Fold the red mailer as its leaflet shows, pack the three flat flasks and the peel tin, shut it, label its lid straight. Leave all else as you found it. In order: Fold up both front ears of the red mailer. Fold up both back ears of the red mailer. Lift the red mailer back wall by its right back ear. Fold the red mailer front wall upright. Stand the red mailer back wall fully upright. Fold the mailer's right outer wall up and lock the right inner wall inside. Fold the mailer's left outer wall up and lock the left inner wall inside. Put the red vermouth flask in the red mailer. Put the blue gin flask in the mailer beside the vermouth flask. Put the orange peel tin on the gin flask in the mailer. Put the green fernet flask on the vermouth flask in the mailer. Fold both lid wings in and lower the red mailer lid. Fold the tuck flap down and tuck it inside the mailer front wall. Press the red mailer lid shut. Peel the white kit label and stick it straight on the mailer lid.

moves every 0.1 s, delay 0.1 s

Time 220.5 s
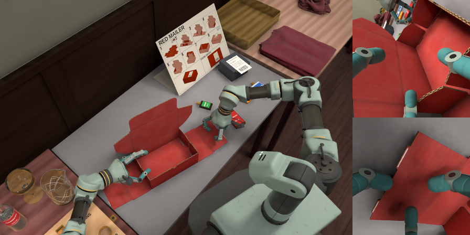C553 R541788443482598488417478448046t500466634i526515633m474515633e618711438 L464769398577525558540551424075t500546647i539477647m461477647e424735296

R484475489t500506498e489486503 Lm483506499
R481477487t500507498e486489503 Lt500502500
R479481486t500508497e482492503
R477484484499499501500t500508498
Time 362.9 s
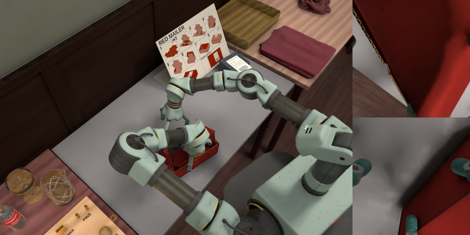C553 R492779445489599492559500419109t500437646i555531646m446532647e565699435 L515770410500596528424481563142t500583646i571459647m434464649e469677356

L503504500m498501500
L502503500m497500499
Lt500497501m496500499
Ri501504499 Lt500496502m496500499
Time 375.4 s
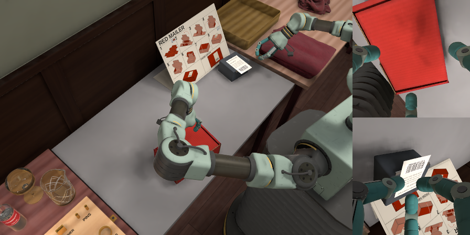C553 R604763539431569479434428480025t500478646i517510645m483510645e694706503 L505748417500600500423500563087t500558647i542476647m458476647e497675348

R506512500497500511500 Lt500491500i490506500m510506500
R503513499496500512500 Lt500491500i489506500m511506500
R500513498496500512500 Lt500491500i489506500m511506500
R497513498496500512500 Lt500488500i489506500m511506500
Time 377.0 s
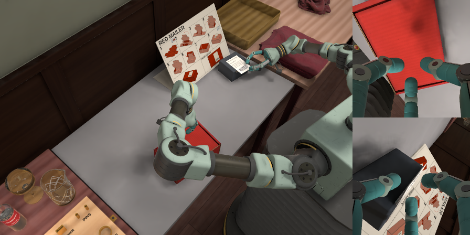C553 R592775536410534472467406490032t500476646i521512646m480512646e687729500 L505748417500600500423500563021t500521645i515491645m485491645e497675348

R498499498
hold
hold
hold
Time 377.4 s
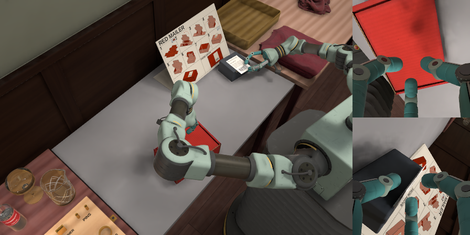C553 R592776536410534472467406490032t500476646i521512646m480512646e686730500 L504748417500600500423500563029t500523646i519489646m481489646e497675348

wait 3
L500499499
hold
hold
Rt500505500i497498500m503498500
hold
Rt500505500i496498500m503498500
Rt500505500i496498500m503498500
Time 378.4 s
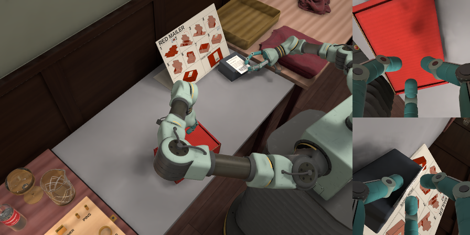C553 R592776536410534472467406490024t500481646i518510646m482511646e686730500 L504748417500600500423500563029t500523646i519489646m481489646e497675348

Rt500505500m503498500
Rt500505500i496498500m503498500
Rt500505500i496498500m504498500
Rt500505500i496498500m504498500
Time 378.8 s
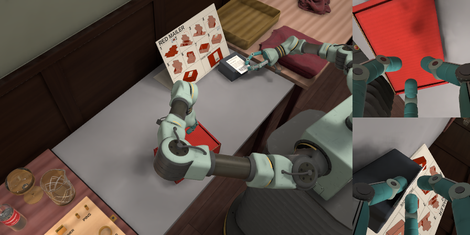C553 R592776536410534472467406490015t500487647i514508646m485509646e686730500 L504748417500600500423500563029t500523646i519489646m481489646e497675348

Rt500505500i496498500m504498500
Rt500505500i496498500m504498500
Rt500505500i496497500m504498500
Rt500503500i496497500m504497500
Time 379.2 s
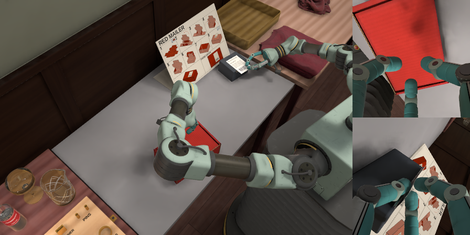C553 R592776536410534472467406490005t500492647i510506647m489507647e686730500 L504748417500600500423500563029t500523646i519489646m481489646e497675348

Rt500499500i500499500m504497500
Rt500499499m505496499
Rm505496499
Rt500505498i496498498m503497498
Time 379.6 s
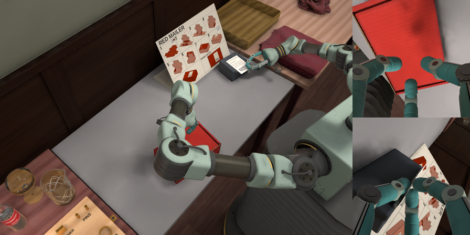C553 R592775536410534472467406490003t500490647i509505647m493505647e686730500 L504748417500600500423500563029t500523646i519489646m481489646e497675348

Rt500508497i492496496m506495496
Rt500511495i489493494m510493493
R501497499500500501500i489493494m510492493
R501493499t500510495i491493494
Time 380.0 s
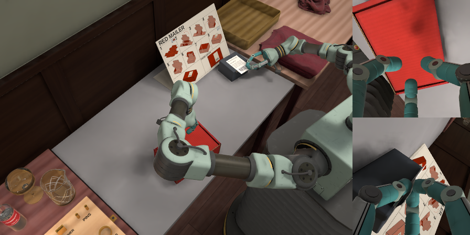C553 R592775536410534472467406490000t500492647i507505646m494506647e686730500 L504748417500600500423500563029t500523646i519489646m481489646e497675348

R502488499500500503500
R502481499499500504500
R502476499498500507500
R502471498497500509500
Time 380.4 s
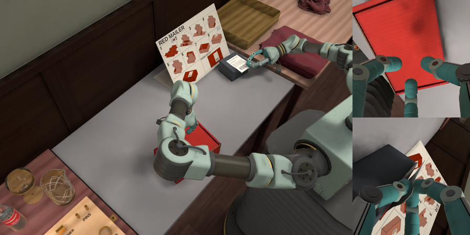C553 R592770536409529472472404491000t500493647i506504646m494505646e688729500 L504748417500600500423500563029t500523646i519489646m481489646e497675348

R502470498497500510500
R501468499497500511500
R501470499497500510500e501496501
R500475499497500509500
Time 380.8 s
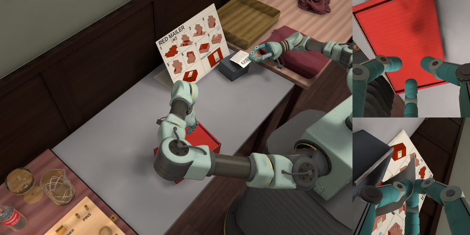C553 R592759536406516471485401495000t500493647i506504646m494505646e691728500 L504748417500600500423500563029t500523646i519489646m481489646e497675348

R501483499498500506500
hold
hold
hold
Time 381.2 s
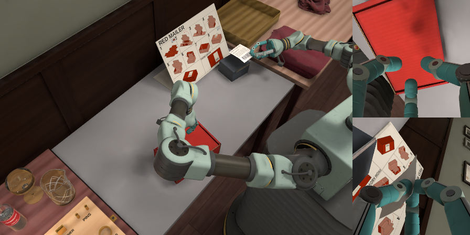C553 R592755536405510471490401497000t500493647i506504646m494505646e691727500 L504748417500600500423500563029t500523646i519489646m481489646e497675348

hold
B500505500
B499513501
B498522501
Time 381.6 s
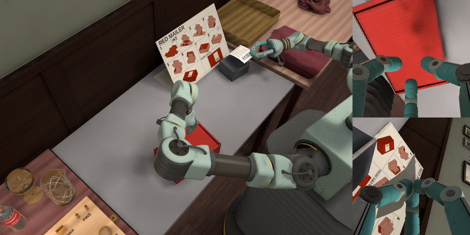C553 R591755535405510471491400497000t500493647i506504646m494505646e690728499 L504748416499600500423499563029t500523646i519489646m481489646e495675346

B497532502
B497541502
B496548503
Ri492493495m510492493 B495554503
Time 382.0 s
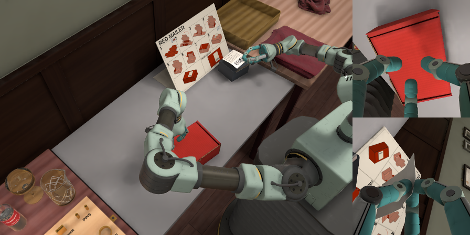C553 R577755523405510470490401497000t500493647i506504646m494505646e677727488 L490748404500600500422499563029t500523646i519489646m481489646e483675334

B495560504
B495565504
B495568504
B494570504
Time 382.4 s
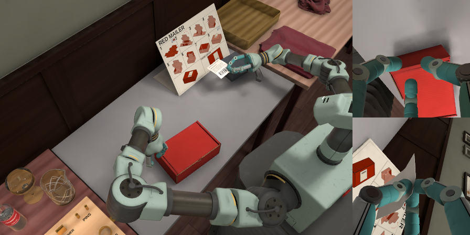C553 R553755503405510469490401497000t500493647i506504646m494505646e655727471 L467748382500600500421499562029t500523646i519489646m481489646e463675315

B494571504
B494570504
B494567504
B494564504
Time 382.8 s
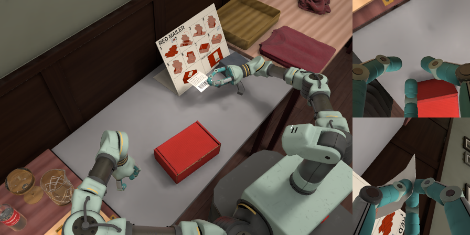C553 R529755482406511468490401496000t500493647i506504646m494505646e632728452 L444749361500600500421500561029t500523646i519489646m481489646e442675294

B495560503
B496554503
Ri493492495 B496547503
B497540502
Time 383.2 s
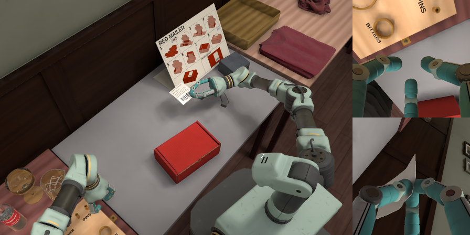C553 R512754468406511467490401496000t500493647i507504646m494505646e613728437 L429749346500600500420500560029t500523646i519489646m481489646e425675277

B498532501
B498523501
B499513501
hold
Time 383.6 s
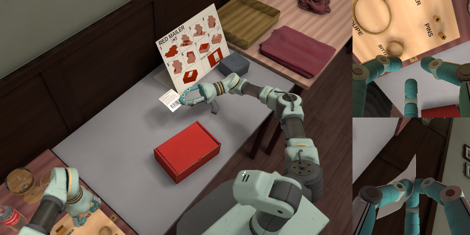C553 R504754461406511467490401496000t500493647i507504646m494505646e605728430 L421749338500600501420500560029t500523646i519489646m481489646e417675270

hold
hold
hold
R499497497
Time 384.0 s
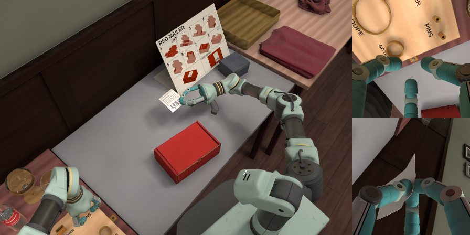C553 R505755462406510467490401496000t500493647i507504646m494505646e605728430 L422748339499600500420500560029t500523646i519489646m481489646e417675270

hold
hold
hold
hold
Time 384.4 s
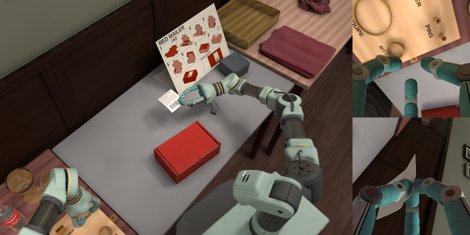C553 R505755461406510467490401496000t500493647i507504646m494505646e605727430 L422748339500600500420500560029t500523646i519489646m481489646e417675269

R503499495 L505499503
R505499489499500500500 L509499507
R508500481498500499500 L516498513
R511500475497501499500 L521498518
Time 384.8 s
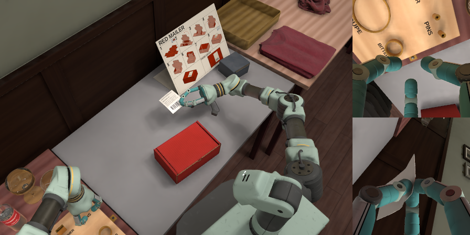C553 R506755457406511467490401498000t500493647i507504646m494505646e609727429 L425748342500600500420500560029t500523646i519489646m481489646e417674272

R515501468497501499500 L528498524
R517501462497501499500 L533498528
R518501459496500499500 L535497530
R519501458496500499500 L535497531
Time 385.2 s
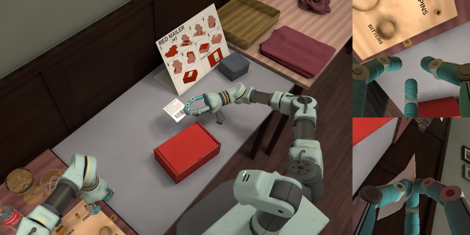C553 R511756445406510468488401502000t500493647i507504646m494505646e622727425 L436748351499600500420499560029t500523646i519489646m481489646e418673285

R519502458496500499500 L535498531
R518502458496500499500 L535498531e511494544
R518502458496501499500 L535498530
R518501459496501499500 L535497531
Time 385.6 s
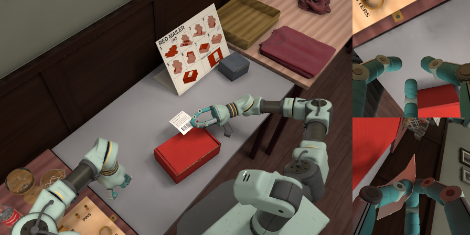C553 R518757430406510468487401507000t500493647i507504646m494505646e633725420 L449748363499600500420500560029t500523646i519489646m481489646e422670301

R516501463496500499500 L534498531
R513501469497500499500 L534498531
R510500477498500500500 L534498530
R507499483498500500500i494492496 L534498530
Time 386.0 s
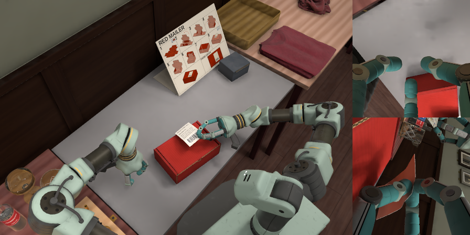C553 R523758418406510469486402512000t500493647i507504646m494505646e640724416 L462747375499600500420500560029t500523646i519489646m481489646e428670316

R504499490 L534498530
L534498530
L535497530
L535497530
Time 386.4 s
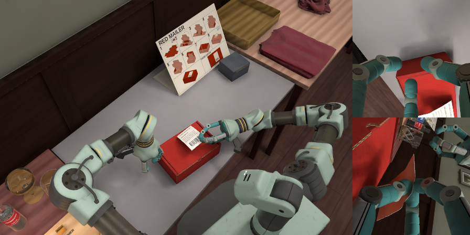C553 R524758416406509468486402513000t500492647i507504646m495505646e641724416 L477747388499600500420500560029t500523646i519489646m481489646e437670330

L535498530
L534498530
L534498530
L534497530
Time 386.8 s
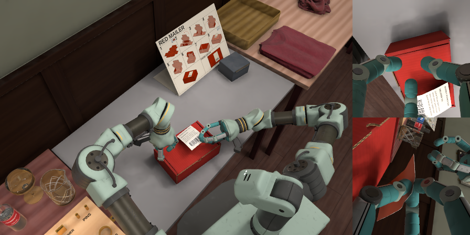C553 R524758416406509468486402513000t500492647i507504646m495505646e641724416 L488746399499600500420500560029t500523646i519489646m481489646e449671342

L534497530
L534497529
L531498526
L526498522
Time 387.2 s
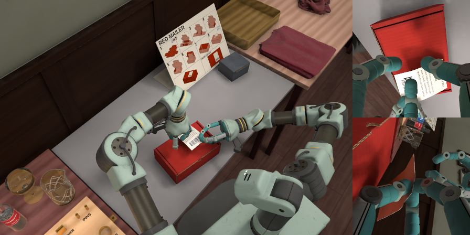C553 R524758416406509468486402513000t500492647i507504646m495505646e641724416 L501746410499600500420500560029t500523646i519489646m481489646e463673352

L518498516
L512498511
L506499505
L503499501
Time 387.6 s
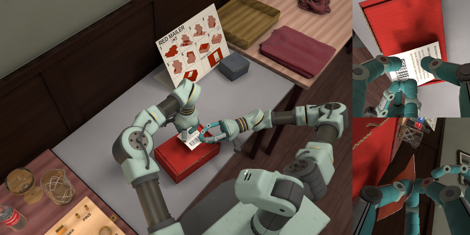C553 R524758416406509468486402513000t500492647i507504646m495505646e641724416 L507746415499600500420500560029t500523646i519489646m481489646e470675356

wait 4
L499498498
L498498497
hold
hold
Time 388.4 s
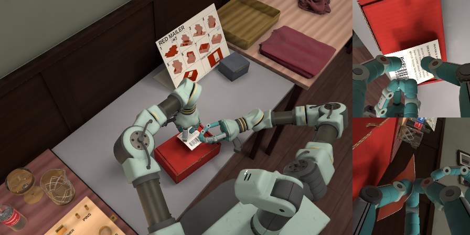C553 R524758416406509468486402513000t500492647i507504646m495505646e641724416 L507746415499600500420499560029t500523646i519489646m481489646e469674356

hold
R499501498500500499500
R499503498499499498500
R499506497496499497500
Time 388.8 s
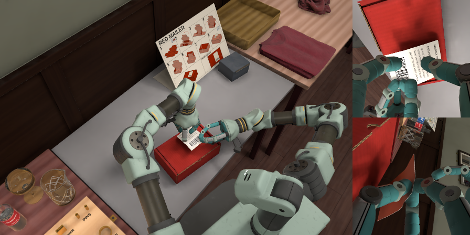C553 R524759416406510468485402513000t500492647i507504646m495505646e641724416 L507746415499600500420499560029t500523646i519489646m481489646e469674356

R500508498494499495500
R500509498492499493500m509491493
R499508499490499491500
R499508499489499489500
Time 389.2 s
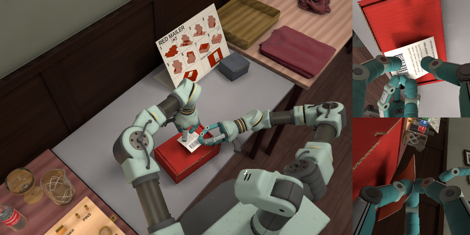C553 R524762416407514465477405523000t500492647i507504646m494504646e639724417 L507746415499600500420499560029t500523646i519489646m481489646e469674356

R499506499488499487500
R499505500488499486500
R499504500487499486500
R499504500486499486500
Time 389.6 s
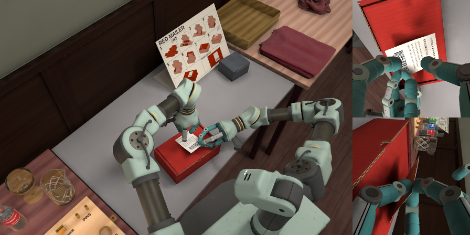C553 R524765416411523461462415537000t500492647i507504646m494504646e637721419 L507746415499600500420499560029t500523646i519489646m481489646e469674356

R499503499486499487500
R499502499489500489500
R499501499492500492500
R500500499495500495500
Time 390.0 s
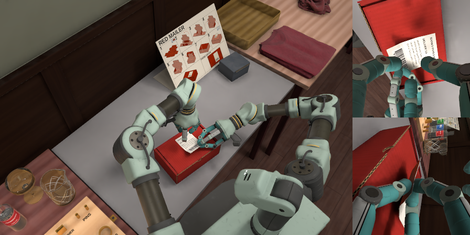C553 R523767416415529457450428549000t500492647i507504646m494504646e634718422 L507746415499600500420499560029t500523646i519489646m481489646e469674356

hold
hold
hold
hold
hold
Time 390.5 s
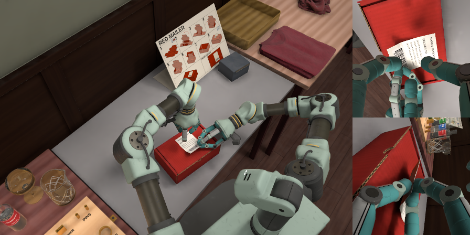C553 R523767416415530456449431551000t500492647i507504646m494504646e633718422 L507746415499600500420499560029t500523646i519489646m481489646e469674356

R500498498
hold
R499498498
hold
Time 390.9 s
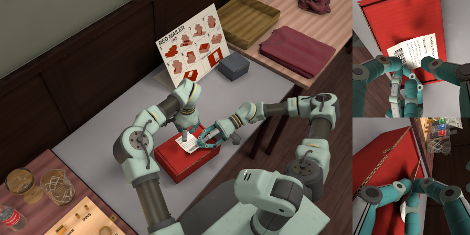C553 R523767416415530456449431551000t500492647i507503646m495504646e634718422 L507746415499600500420499560029t500523646i519489646m481489646e469674356

hold
R500498498 L501505502500498500500
L501511506500494500500
L502521512500490500500
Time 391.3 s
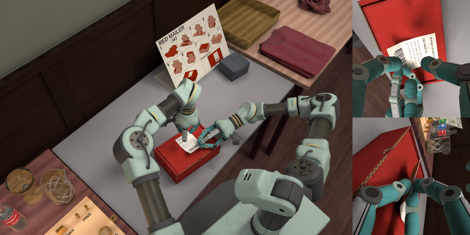C553 R523767416415530456449430551000t500492647i507503646m495504646e634718422 L507747416500600500419500559029t500523646i519489646m481489646e470676357

L502527516501487501500
L503531518501486501500
L503532517501487501500
L502531512501490501500
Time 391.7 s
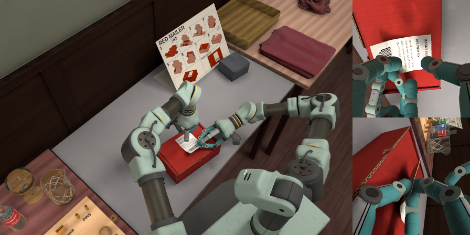C553 R523767416415530456449431551000t500492647i507503646m495504646e634718422 L508757422499600500411499545029t500523646i519489646m481489646e476685362

L501529507501494501500
L500525502501497500500
L500521499
L500516498
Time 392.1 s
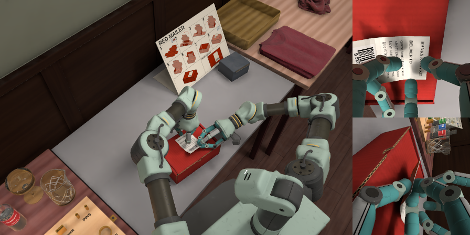C553 R523767416415530456449431551000t500492647i507503646m495504646e634718422 L508769426498600501407498538029t500523646i519489646m481489646e478693363

L500512498
L500509498i501500501
L500509498
L500509498t500498500i500500501m502502500
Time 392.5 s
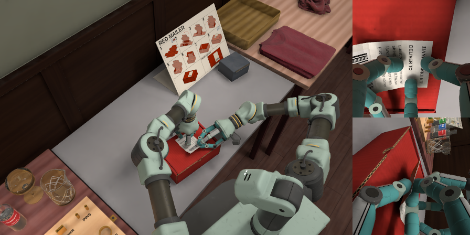C553 R523767416415530456449430550000t500492647i507503646m494504646e633718422 L508771426498600501407498538026t500522646i517490645m481488646e478694364

Lt500494498i495502498m507505497
Lt500490496i491505495m512508494
Li491505496m511507495
Lt500495499i495503498m505504498
